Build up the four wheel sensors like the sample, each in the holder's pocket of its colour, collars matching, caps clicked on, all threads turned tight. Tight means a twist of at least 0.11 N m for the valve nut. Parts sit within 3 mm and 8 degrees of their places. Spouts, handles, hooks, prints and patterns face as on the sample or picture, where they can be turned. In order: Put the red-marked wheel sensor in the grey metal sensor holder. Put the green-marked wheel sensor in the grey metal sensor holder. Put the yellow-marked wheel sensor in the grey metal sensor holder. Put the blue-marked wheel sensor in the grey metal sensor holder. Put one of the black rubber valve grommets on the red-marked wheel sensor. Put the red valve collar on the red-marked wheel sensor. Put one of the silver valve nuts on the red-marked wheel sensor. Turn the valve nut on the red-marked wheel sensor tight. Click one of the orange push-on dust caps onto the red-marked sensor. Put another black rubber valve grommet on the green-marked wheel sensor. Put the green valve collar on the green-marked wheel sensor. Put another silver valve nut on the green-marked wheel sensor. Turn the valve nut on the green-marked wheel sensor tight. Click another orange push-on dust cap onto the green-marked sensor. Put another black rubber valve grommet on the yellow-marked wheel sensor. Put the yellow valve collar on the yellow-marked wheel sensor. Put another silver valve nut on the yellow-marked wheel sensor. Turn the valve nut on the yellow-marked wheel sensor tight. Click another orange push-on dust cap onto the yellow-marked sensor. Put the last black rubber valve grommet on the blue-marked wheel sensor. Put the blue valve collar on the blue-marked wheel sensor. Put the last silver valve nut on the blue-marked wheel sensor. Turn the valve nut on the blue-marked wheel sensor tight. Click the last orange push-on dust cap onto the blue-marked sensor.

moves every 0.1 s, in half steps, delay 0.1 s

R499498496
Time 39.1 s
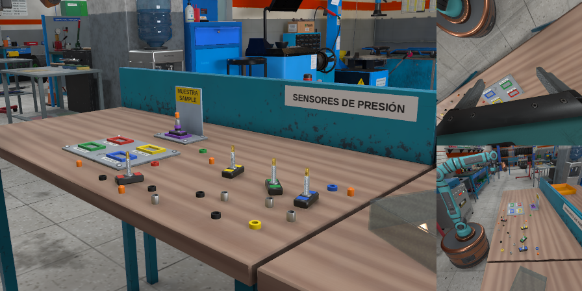C515 R368506527500600500462500592110

R505500493
R514504487
R531512473500502500500
R552522456500504500500
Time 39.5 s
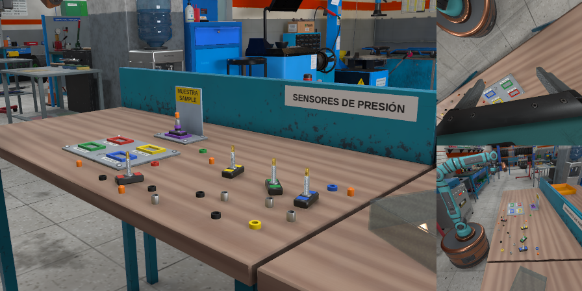C515 R369507526500600500462500592110

R574534442500506500500
R588542431500510500500
R595544425500512500500
R598544422500512498500
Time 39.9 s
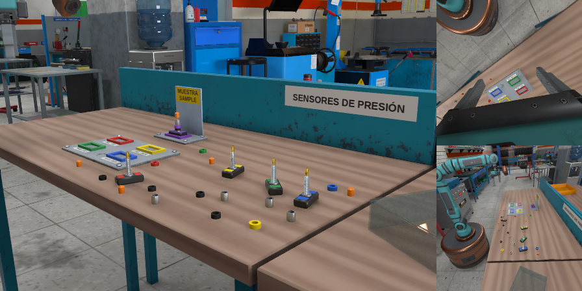C515 R382513516499600500466500594110

R600544422500512498500
R600546422500512498500
R600546422500512498500
R600546422500512498500
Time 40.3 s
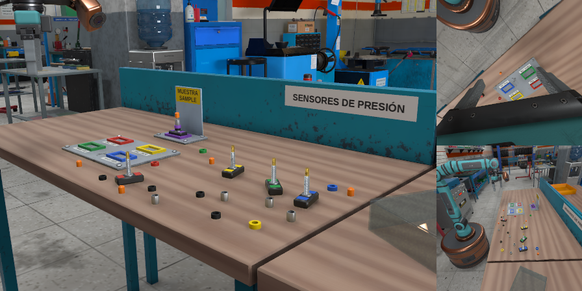C515 R398521505499600500472500596110

R600546422500512498500
R601548424500512498500
R601548424500512498500
R601546424500512498500
